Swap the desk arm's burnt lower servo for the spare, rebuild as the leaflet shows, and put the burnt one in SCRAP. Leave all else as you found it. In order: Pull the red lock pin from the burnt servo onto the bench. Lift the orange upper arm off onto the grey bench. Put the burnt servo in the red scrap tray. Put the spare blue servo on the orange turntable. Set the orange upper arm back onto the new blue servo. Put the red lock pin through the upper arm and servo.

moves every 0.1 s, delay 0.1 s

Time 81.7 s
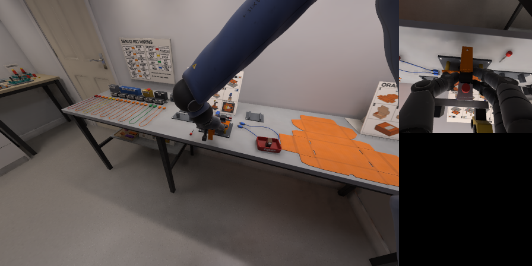C538 R516603389522571567405501531022t500477676i515522678m485522678e567459329 E503538

R499494499
hold
hold
R500490503
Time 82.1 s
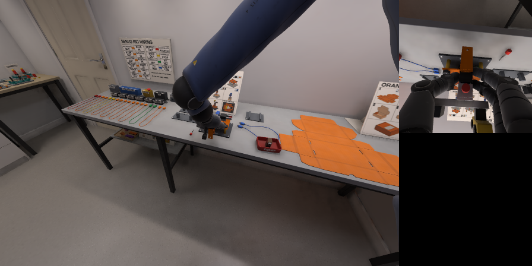C538 R516602390522571567405501531022t500477676i515522678m485522678e567458328 E503538

R502480506e512492491
R503470510500501500500e516488485
R504464512501502500500e517487483
R505461514e519488483
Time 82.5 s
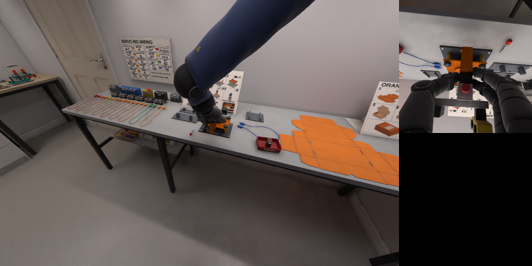C538 R517595392522571567405501531022t500477676i515522678m485522678e571455323 E503538

R505462516501501500500e517489485
R506471520500501499500
R507481523500501499500
R508491525
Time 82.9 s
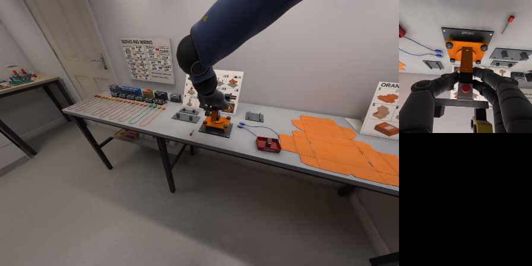C538 R520580401524570567406501533022t500477676i515522678m485522678e578450317 E503538

R509497524e510508507
R509499523e509509507
R507499522501500500500e509510508
R506499518e511512510
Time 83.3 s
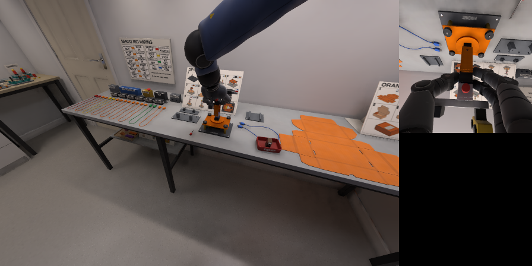C538 R524579412525570567406501534022t500477676i515522678m485522678e583453319 E503538

R504499513e513514512
R502499508e513514512
R501499504e511513510
Re507509506
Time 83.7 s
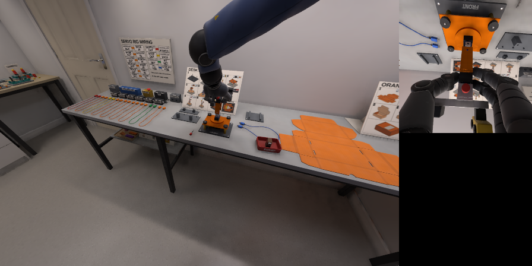C538 R526579418525570567406501534022t500477676i515522678m485522678e587458323 E503538

hold
hold
R499498499
hold
hold
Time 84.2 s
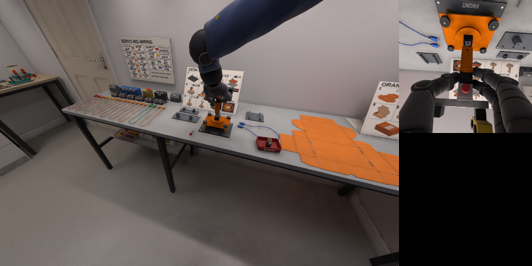C538 R526579418525570567406501534022t500477676i515522678m485522678e589459324 E503538

hold
R498500499
R498502499
R498502499
R498502499
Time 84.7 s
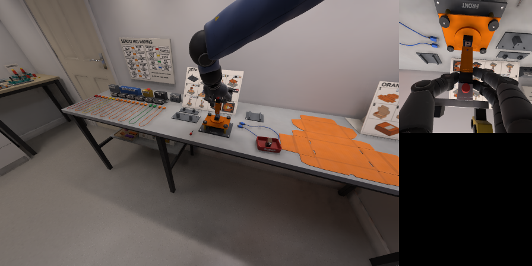C538 R526580418525570567406501534022t500477676i515522678m485522678e588460324 E503538

R499502498
R499502498
R499501499
R499501499
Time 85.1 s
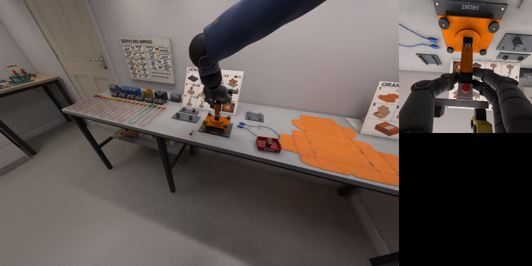C538 R526581418525570567406501534022t500477676i515522678m485522678e588460325 E503538

R499500499
hold
hold
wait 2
R499503499
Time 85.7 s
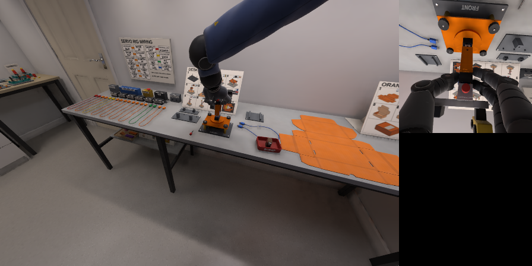C538 R526582418525570567406501534022t500477676i515522678m485522678e588461326 E503538

R499507499
R499506499
R498503499
R498501498
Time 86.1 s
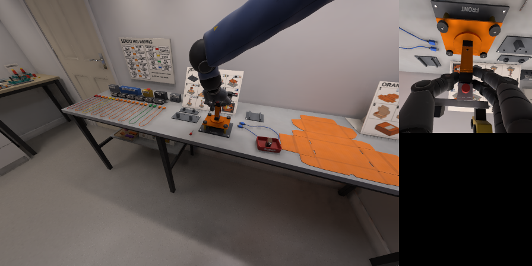C538 R526585418525570567406501534022t500477676i515522678m485522678e588462327 E503538

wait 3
Rt500504499i500497499m500497499
Rt500499500i500499500m500499500
Rt500498500i500502500m500502500
Rt500497500i500503500m500503500
Rt500497500i500504500m500504500
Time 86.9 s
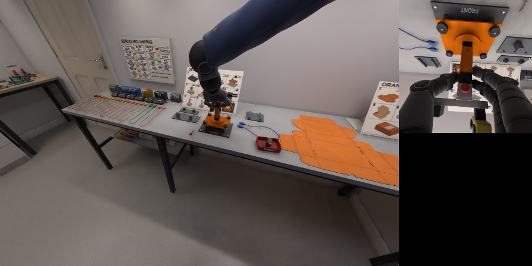C538 R526585418525570567406501534025t500476677i515522678m485523678e587462327 E503538

Rt500493500i500508500m500508500
Rt500492500i500508500
Rm500506500
hold
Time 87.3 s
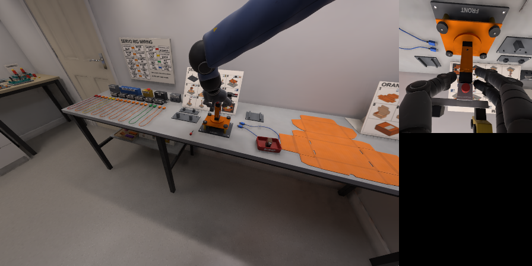C538 R526585418525570567406501534040t500468677i515531678m485530678e587462327 E503538

hold
R498499496
R496499488e499497498
R492499481e496494497
R490498476500499500500e494494497
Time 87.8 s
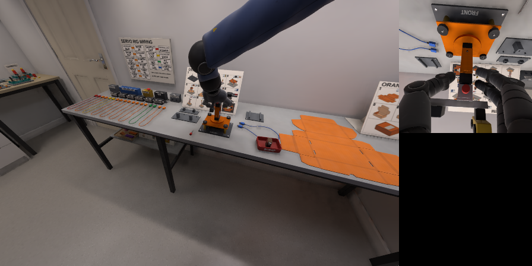C538 R525585417524570567406501534044t500466677i515532678m485532678e587462327 E503538

R487497474e491493496
R484496474e488493496
R483495478499501501500e487494497
R485495484e490496498
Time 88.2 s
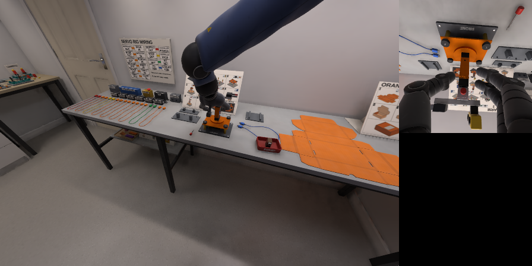C538 R520585405524570568405500533044t500466677i515532678m485532678e582458325 E503538

R490496490
hold
hold
hold
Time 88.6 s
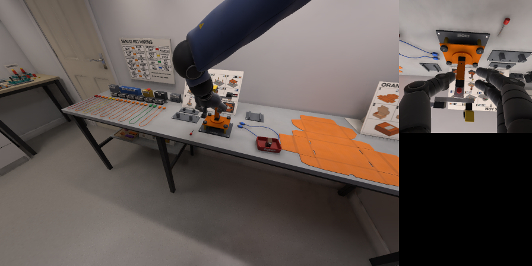C538 R516584401523571567406500533044t500466677i515532678m485532678e579456324 E503538

Rt500497501i500503501m500503501
Rt500483505i500517504m500517504
Rt500467505i500532504m500531504
Rt500451500i500548500m500548500
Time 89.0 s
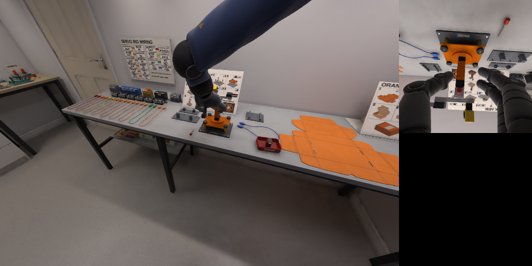C538 R516584401523571567406500533053t500462678i515537680m485537679e579456324 E503538

Rt500461497i500543496m500543496
Rt500474495
Rt500491497
Rt500494498
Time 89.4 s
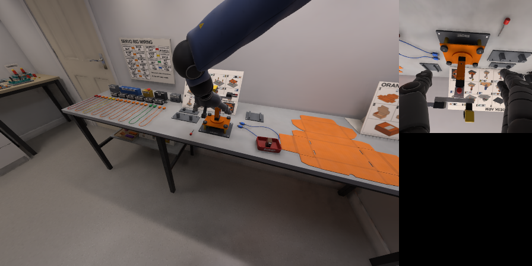C538 R516584401523571567406500533153t500412678i515588679m485588679e579456323 E503538

hold
R500494494t500506499i500492500m500491500
R501487486499499500500t500512500i500489500m500488500
R503477476497498500500i500489500m500488500
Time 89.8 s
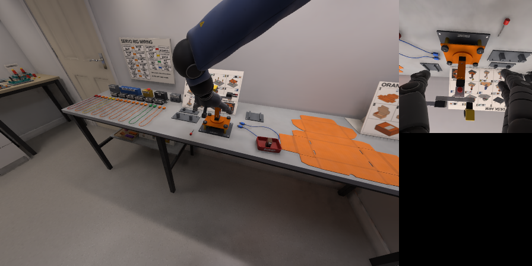C538 R516582399523571567406500533150t500412677i515585679m485585679e579456323 E503538

R505469467496498500500t500509499i500490499m500489499e524482473
R506463461495498501500t500507500i500490500m500489500e527479466
R506461459495497501500t500507500i500489500m500489500e530480463
R506460459495497501500t500506500i500489500m500488500e531482461
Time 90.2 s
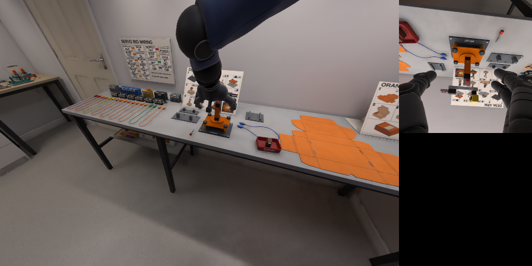C538 R519569385520575563405500530124t500425677i515572678m485570678e588448311 E503538

R506461459494498500500t500507500i500489500m500488500e530485461
R504463459493497500500t500507500i500489500m500488500e530488462
R501464459491496501500t500508500i500489500m500488500e532491464
R496478469489494502500t500509500i500489500m500488499e527500480
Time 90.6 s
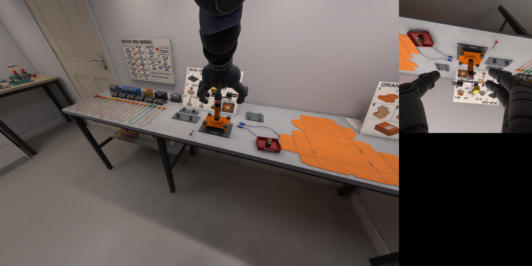C538 R521553368516580558403502525102t500433677i515559678m485556678e601440294 E503538

R487499488487493502500t500509499i500489498m500488493e516509505
R481520507486493502500t500509500i500488493m500488488e503516527
R478530519487493501500t500509500i500488488m500487484e496520537
R479533522490494501500t500509500i500487484m500489488e493522539
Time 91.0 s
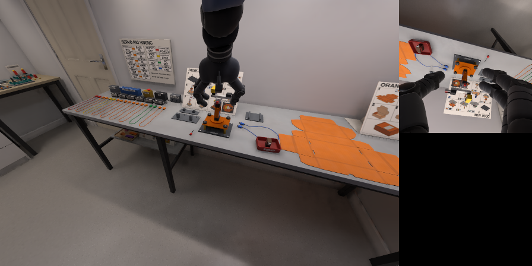C538 R516556365509589544401503514076t500443677i515543674m485539669e607443294 E503538

R480533522491495502500t500511494i500489488m500490493e492523538
R481532522492495502500t500512489i500490493m500491498e492523537
R481533523492495502500t500512485i500491498m500495500e491524537
R481534524492495502500t500513487i500495500m500495500e489525536
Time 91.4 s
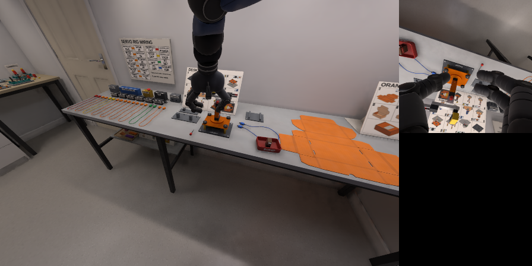C538 R507571374504595532400502506048t500458669i515530660m485527660e602451310 E503538

R481533524492495502500t500510492i500495500m500496500e488526534
R481533523493494502500t500507497i500496500e487527533
R481533523493494502500t500505499i500497500e486528532
R481532523492495502500t500505500e484528531
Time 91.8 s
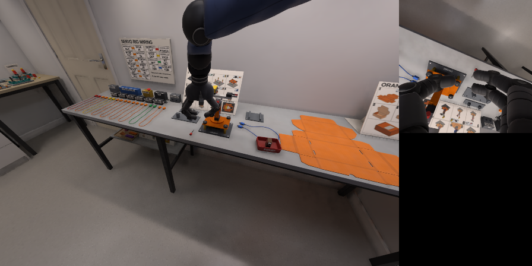C538 R499586384500598519400501498031t500470659i515523660m485523660e595462324 E503538

R481533524492495502500t500503500e481529531
R482533523493495501500t500504499i500499499m500499499e481529529
R483533520494496501500t500503500i500499500m500500501e481529526
R486531516495497501500t500501500m500499500e484526522
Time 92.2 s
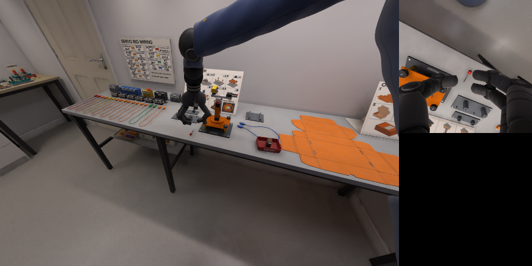C538 R491601394497600507400498491026t500474658i515522660m485522660e586473337 E503538

R490527511497497501500t500501500i500500501m500500501e489522518
R493523507498498501500e494519514
R496520503t500501500e497516511
R498516501e499513508
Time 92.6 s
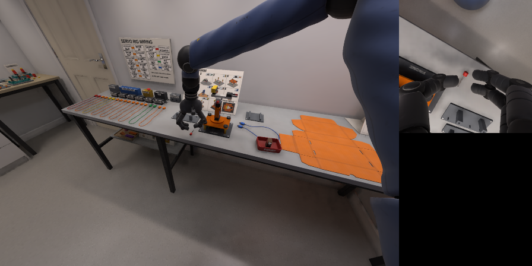C539 R488612399496600501401496488025t500476658i515522660m485522660e580482344 E503538

R499513500m500500499e500510506
R499510499
R499506499
R499504499
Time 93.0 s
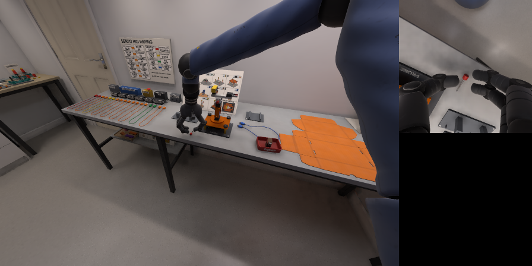C539 R488618399496600501401496488024t500476658i515522661m485522660e580486347 E503538

hold
hold
hold
R499504500500499500500
R498510501500498500500
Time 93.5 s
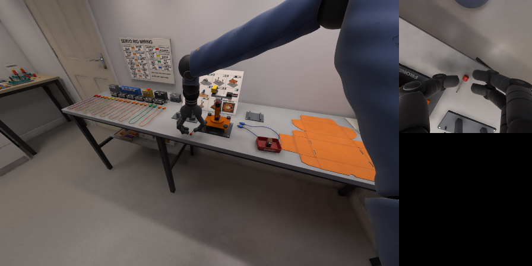C539 R488619399496600502401496488024t500476658i515522661m485522660e580487347 E503538

R497512501500498500500
R498510500
R499509499
R499508499
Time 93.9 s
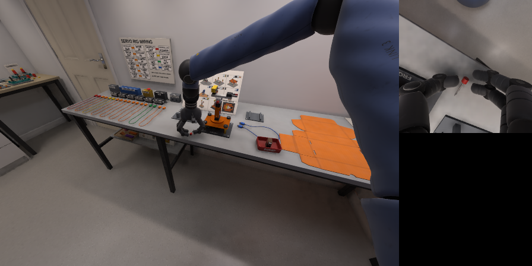C539 R487623400496600501401496485024t500476658i515522661m485522660e579490349 E503538

R499506499
R499504499
hold
hold
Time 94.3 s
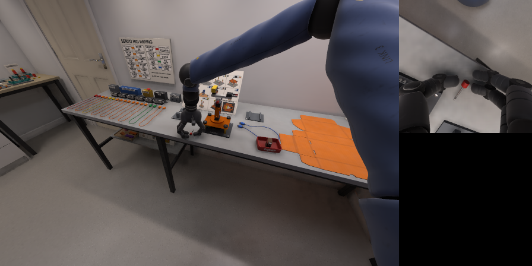C538 R487627400496600501401496485024t500476658i515522660m485522660e579492350 E503538

Rt500504501i500495500m500495501
hold
Ri500495500m500495500
Rt500503501i500495500m500494500
Ri500495500m500494500
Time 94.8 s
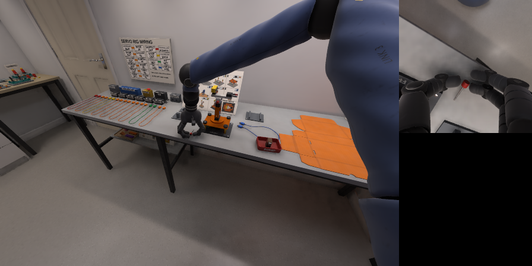C538 R487627400496600501401496486016t500480658i515518660m485518660e579492350 E503538

Rt500503501i500495500m500495500
Rt500503501i500495500m500494500
Rt500504501i500495500m500494500
Rt500498500i500495500m500500499
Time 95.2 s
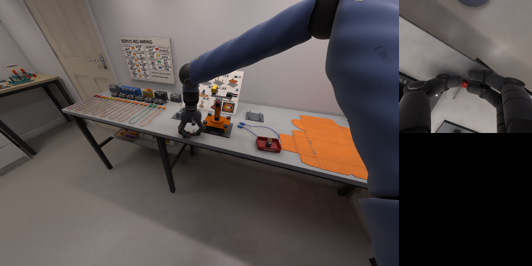C538 R487627400496600501401496486008t500483658i515513660m485513661e579492350 E503538

Rt500500499i500500499m500498498
Rt500501499i500500499
Rt500502500m500497499
hold
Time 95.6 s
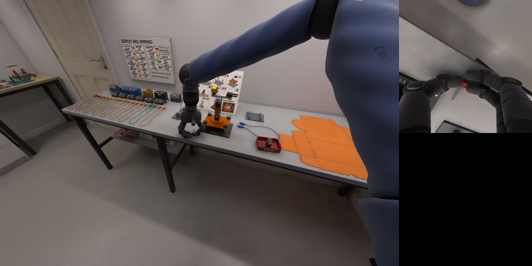C538 R487627400496600501401496485005t500483658i515509659m485512660e579492350 E503538

Rm500497499
hold
R499498499
R499496499e499498499
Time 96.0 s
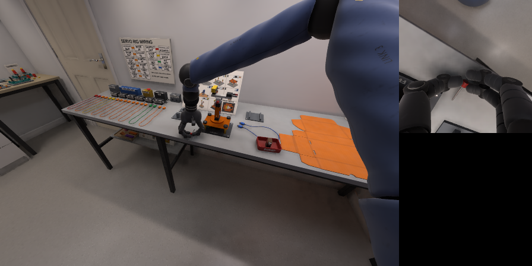C538 R487627400496600501401496485005t500484658i515509659m485512661e579492350 E503538

R499493499
R499491499
R500490499
R500489499
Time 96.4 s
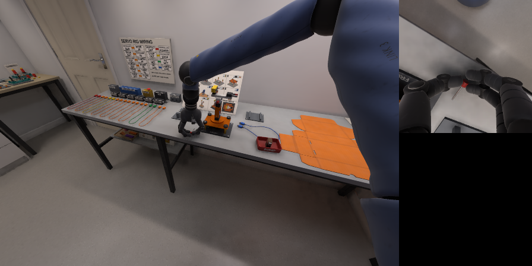C539 R487625400496600501401496485005t500483659i515509659m485511661e579490349 E503538

R499488499
R499489499
R499492499
hold
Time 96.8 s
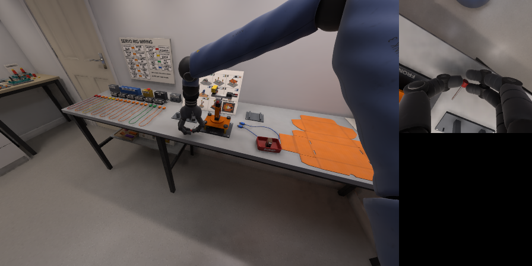C538 R487620400496600501401496485005t500483659i515509659m485511661e580488348 E503538

R499498500
hold
hold
R503493498501500501500
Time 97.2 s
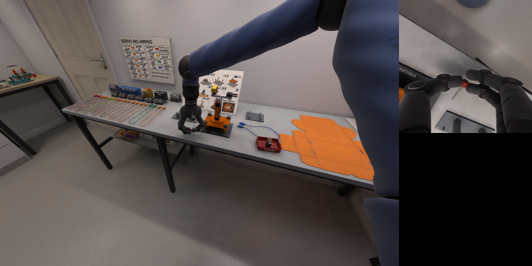C539 R487620400496600501401496485005t500483659i515509659m485511661e580487348 E503538

R509484496503499503500
R519474494505499505500e539487484
R529469490506499507500e553486477
R537470487505499507500e560489473
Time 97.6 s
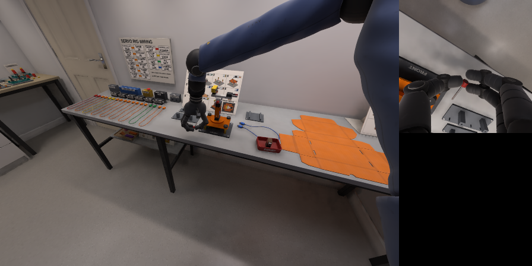C539 R493612398490599507402491484005t500483659i515509659m485511661e589484344 E503538

R542478485503499505500e558495473
R543485488502499503500e551498475
R541489491502499502500e545501477
R531493498e531503485
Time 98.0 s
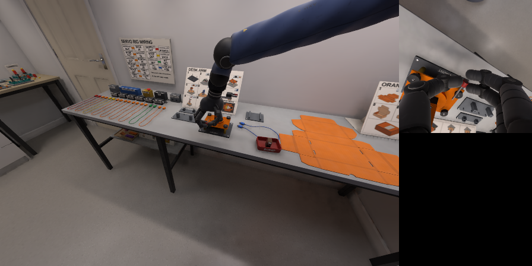C538 R511604394483598512403485482005t500483659i515509659m485511661e613480332 E503538

R518496507e513504495
R507498511e502503501
R502499508e500502502
R501499503
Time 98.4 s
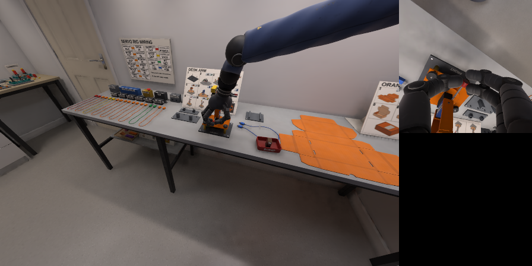C538 R518603396482598512403485482005t500483659i515509659m485511661e621480327 E503538

hold
hold
hold
hold
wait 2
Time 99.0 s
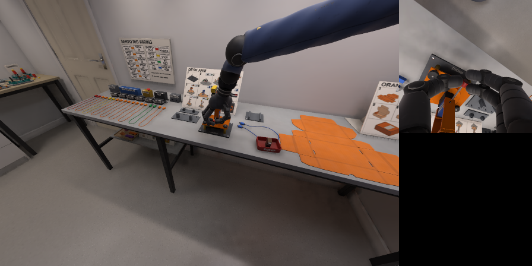C538 R519603397483598512403485482005t500483659i515509659m485511661e621480328 E503538

R500498502
R501498503
R501498504
R501499503499499501500
R500499502
